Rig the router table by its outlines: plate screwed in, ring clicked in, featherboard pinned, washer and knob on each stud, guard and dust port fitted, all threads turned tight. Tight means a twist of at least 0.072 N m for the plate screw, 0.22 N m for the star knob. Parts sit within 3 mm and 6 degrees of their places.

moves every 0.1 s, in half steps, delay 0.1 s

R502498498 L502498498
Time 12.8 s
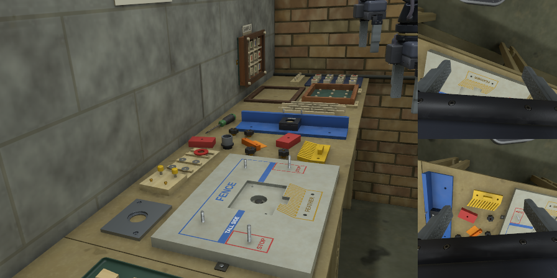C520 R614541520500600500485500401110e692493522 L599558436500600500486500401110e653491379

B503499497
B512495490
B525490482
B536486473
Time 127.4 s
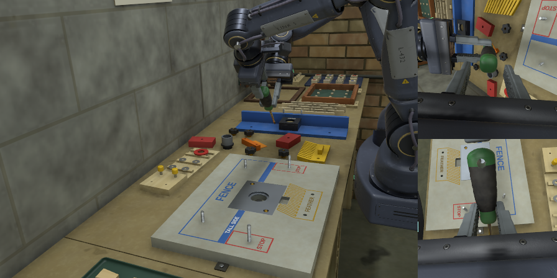C520 R540576513471574439410500543026e626500566 L534558500529572562469569434050e580495421

L450538501470514515500
L428566503460518523500
R502502502 L416584502453522529500
R502514504500496500500 L412590502451522531500
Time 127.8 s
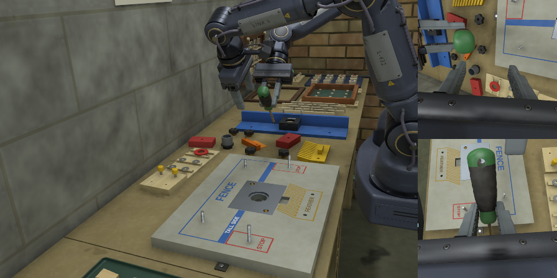C520 R540576513471574439410500543026e626500566 L521568500525589539453546425064e570498429

R502530514502488498500 L412590502453522533500
R497538542508462496500 L420586503461520531500
R491538576516436494500 L436578503469518527500
R486534602520418494500 L460560501482510520500
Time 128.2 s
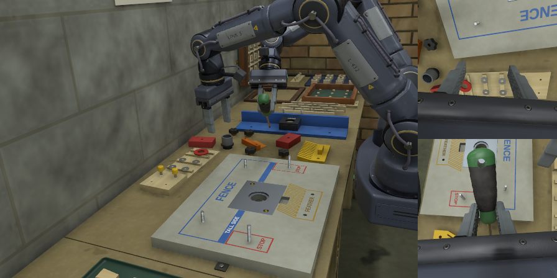C520 R539583519485577438403501524026e620503568 L502588501507600506434509425064e556506446

R484530616524408496500 L484540500492504510500
R482526622526404498500 L498518498
R478522626526404502500
R476520628526404508500
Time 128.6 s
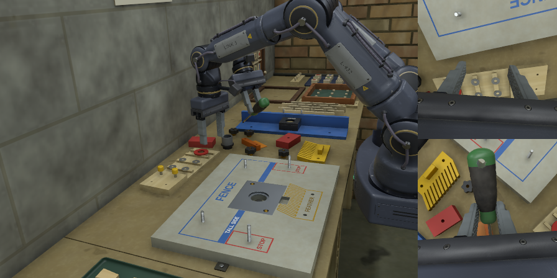C520 R535590545525587457410505457026e600518571 L498595501500600500432500427064e553509452

R474520626524404512500
R470518623520404516500
R464520625518402520500
R462520625516402524500
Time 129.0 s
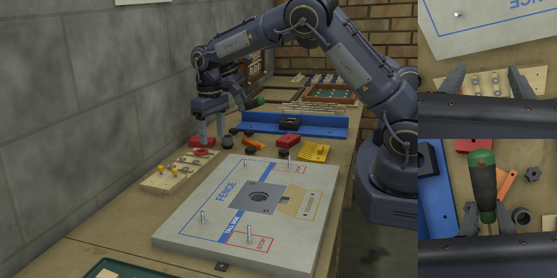C520 R529594572534594493459508409026e587531568 L498595501500600500432500427064e554509452

R460520625512402526500
R458524621506404526500
R456528615502406526500
R456536611498406526500
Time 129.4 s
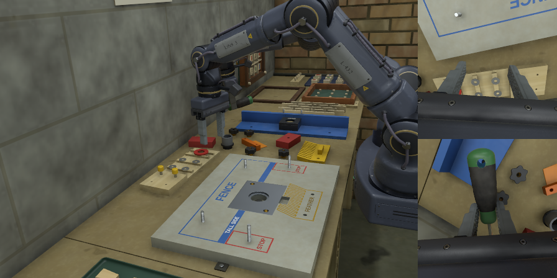C520 R520600599512598516527512404026e589533573 L498595501500600500432500427064e554509452

R460548601494412524500
R469568579494432520500
R479580554496452514500
R490570526498474508500e498556526
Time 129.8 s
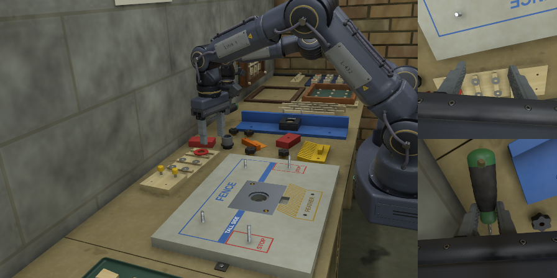C520 R513613618489599511572515433026e593542584 L498595501500600500432500427064e554509452

R496552508500490504500
R500530498
R502518498
hold
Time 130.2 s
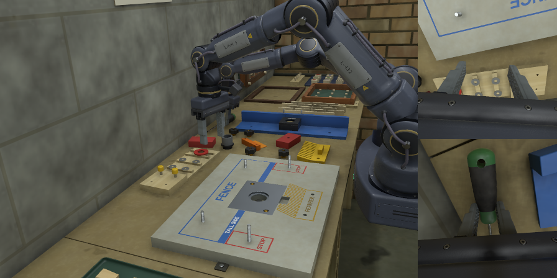C520 R512624621486599510577517439026e593550588 L498595501500600500432500427064e554509452

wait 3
R502504498500500500510
R502504498500500500509
hold
hold
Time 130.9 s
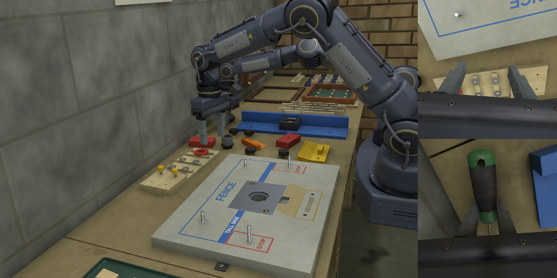C520 R512624621486599510577517439027e593551588 L498595501500600500432500427064e553509452

R502494498 L502500500
R504482498 L500510506
R506464496 L496520518502500502500
R508446494 L489524544504500506500
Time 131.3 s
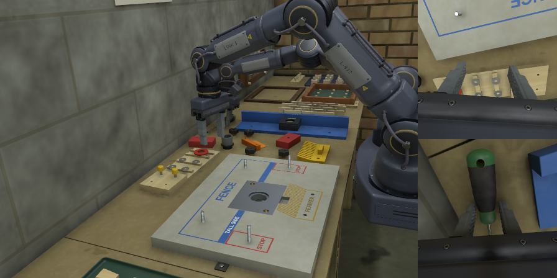C520 R512623621486599510577517439035e593550588 L498596502500600500432500427064e553509453

R514432490500506500540 L483526570506500508500
R536436485498520498540 L476528588508500508500
R562446477496536496540 L474528596508500508500
R587458468494550496540 L474528600510500510500
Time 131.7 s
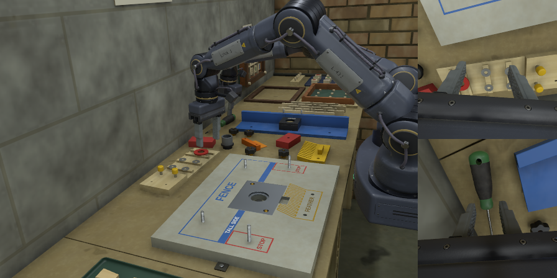C520 R516610619488599511573516433035e597540588 L494603516496600504432500427064e549516462

R603468462494558496540 L476530596510500510500
R609478458492562494540 L478532584508500508500
R609484456492562494532e570438491 L483534566506500508500
R609486456492564496500 L489532538
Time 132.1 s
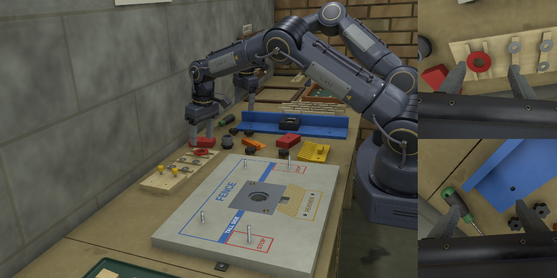C520 R536603611495599510540511409092e613521587 L489610537490599510432500427064e546527476

R609486456490564498500 L498524512
R607488456490564498500 L500512500
R603492458490562500500 L500504498502500500500
R595500460492556500500
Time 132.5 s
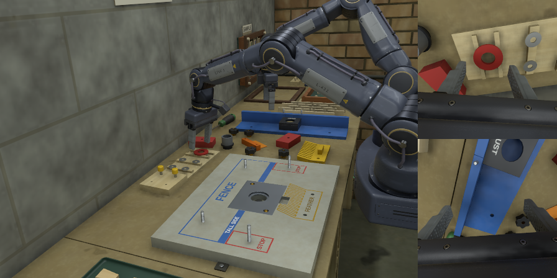C520 R560601601500600505493505400110e629508582 L488615542488599511432499427064e545532480

R579508467494548500500
R548516479496530500500
R522518488496514500500
R506512496
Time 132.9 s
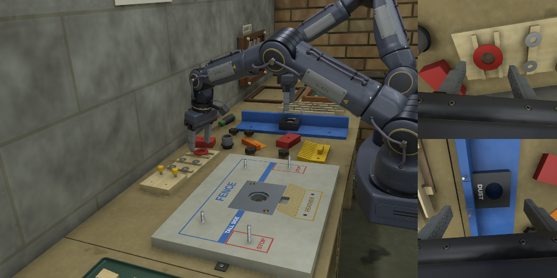C520 R576602595500600501460501408110e640502577 L488615542488599512432500427064e545533480

hold
hold
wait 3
L500498496
hold
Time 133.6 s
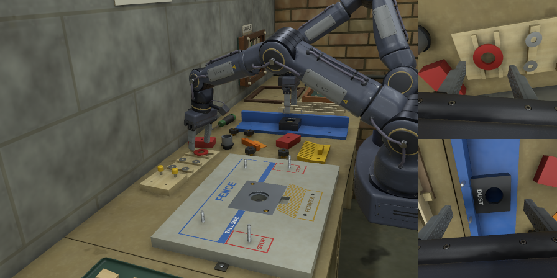C520 R577604594500600499458500409110e640502577 L488615542488599512432500427064e545533480

hold
hold
R502510496 L502508498
R502524496 L502520498
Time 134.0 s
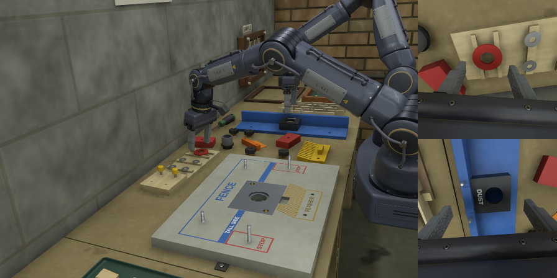C520 R576604594500600500458500409110e640502577 L487615542488599512432500427064e545533480

R502532498 L502526498
R502536498502500500500 L502522498500500502460
R502534498 L500510498500500502460
R500532496 L502502498500500500460
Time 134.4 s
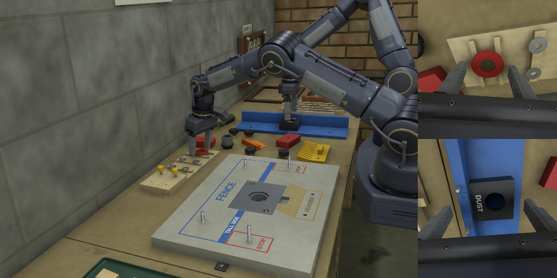C520 R577612594500600500458500409110e637504579 L488621542487599511432500427064e544534480

R500532498 L502498498
R502534498
R502528498 L500498498502500500460
R502522496 L500498498502500500490
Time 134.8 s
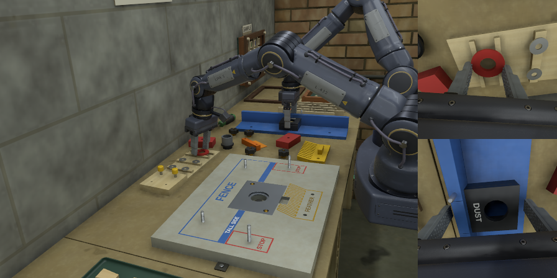C520 R577619594500600500458500409110e633507581 L488621542487599511432500427045e544535481

R500512498 L502498498500500500490
R500502498 L502498498500500500490
hold
R502498498500500500460
R502498498500500500460
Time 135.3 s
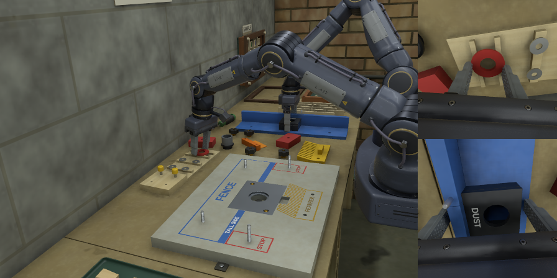C520 R577622594500600500458500409110e632508582 L487621542487598512432500427045e544534480

R502498498500500500460
R502498498500500500460
R500498498500500500460
R500498498500500500490
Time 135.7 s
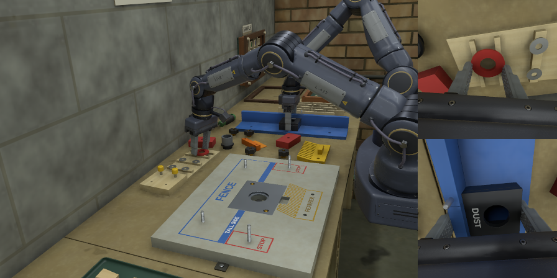C520 R577622594500600500458500409088e632508582 L487621542487598512432500427045e544534480

R500498498500500500490
R500498498500500500490
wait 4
L502482496
L504468488
L519464460
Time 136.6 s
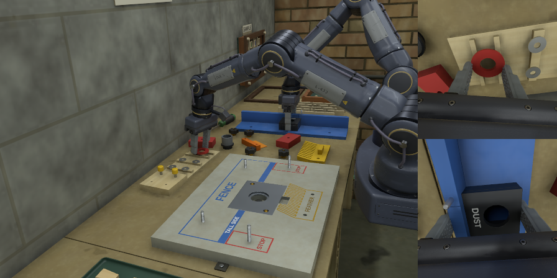C520 R577622594500600500459500409088e632508583 L488618542487598512432500427045e544534480

L533470431498500498500
L542476405498498498500
R502498498 L548484389498498498500
L550490387498498498500
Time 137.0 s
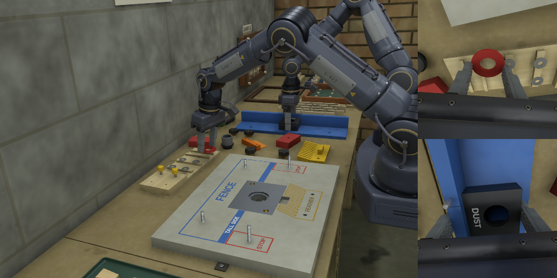C520 R577622594500600500458500409088e632508583 L494613526488599511432500426045e548520469

L554494383496496496500
L554496385
L552496385498498496500
L552498385498498496500
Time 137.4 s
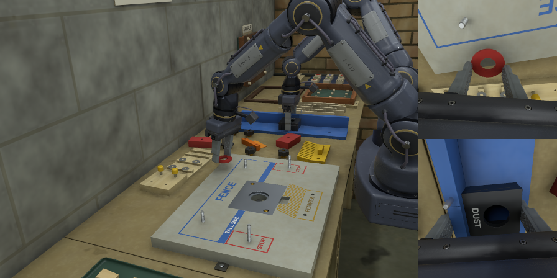C520 R577622594500600500458500409088e632508583 L505611501489599510434500425045e555508452

L550498387498498498500
L550500387496498498500
L552502389496496498500
L550506393498496498500
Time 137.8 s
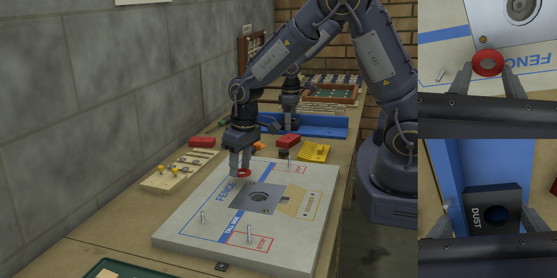C520 R577622594500600500458500409088e632508583 L516612476490599508435500424045e564500436

L544512405498498498500
L529518439
L513522472
L504516488500500498500
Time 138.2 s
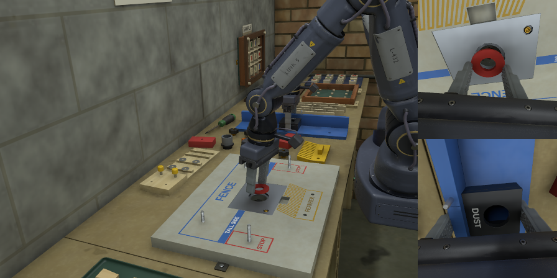C520 R577622594501600500458500409088e631508583 L524615459491599507436500423045e572497426

hold
hold
L502498500
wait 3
L502500500
hold
hold
